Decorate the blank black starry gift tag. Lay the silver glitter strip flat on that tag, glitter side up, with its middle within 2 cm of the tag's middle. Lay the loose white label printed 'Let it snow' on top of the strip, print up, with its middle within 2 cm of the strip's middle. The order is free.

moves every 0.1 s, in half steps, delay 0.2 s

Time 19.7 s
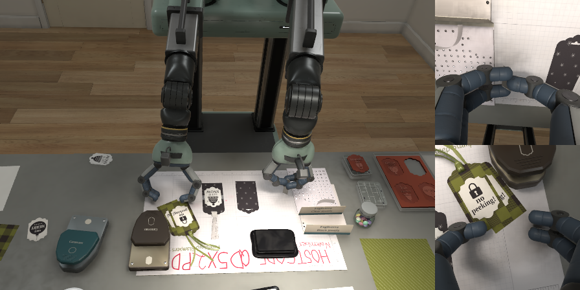C544 R476675384494584446400498509047t500467630i512531630m488532630e481617441 L545666392504600500400504495000t500508629i512497630m488497630e547603416

L421486489502502483500
L417500489502502481500
L430514491500502484500
L453524493
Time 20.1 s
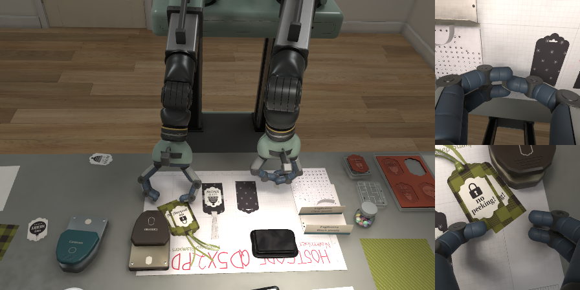C544 R476675384494584446400498509047t500467630i512531630m488532630e481617441 L536662391511599500401511496000t500508629i512497630m488497630e538599415

L476524496501502494500
hold
L498508499t500499500
R498518500
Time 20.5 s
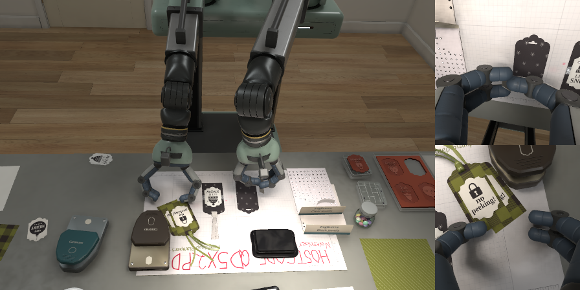C544 R476675384494584446400498509047t500467630i512531630m488532630e481617441 L529665390517598500402517497000t500508629i512497630m488497630e526602413

hold
hold
L500500498502508500500
L500500498504516499500
L498500499506528499500
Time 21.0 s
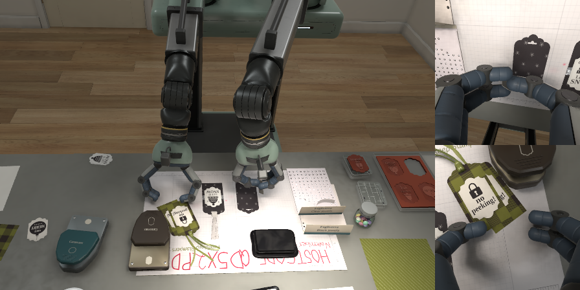C544 R476675384494584446400498509047t500467630i512531630m488532630e481617441 L529666390518598500402518498000t500508629i512497630m488497630e526603413

L498500499506536501500
L496500499506542501500
L498500499508544500500
L498500499508544500500
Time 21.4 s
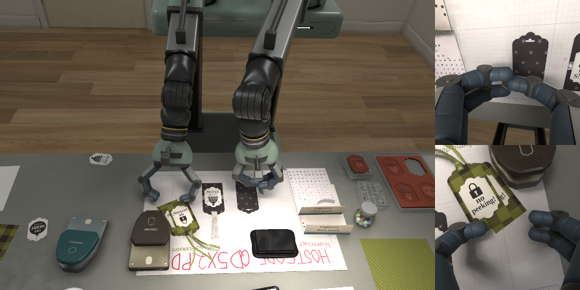C544 R476675384494584446400498509048t500467630i512531630m488532630e481617441 L529666390518598501402518510000t500508629i512497630m488497630e525603413

L498500499508544500500
L496500499509544502500
L496500499509544502500
L496500499508544500500
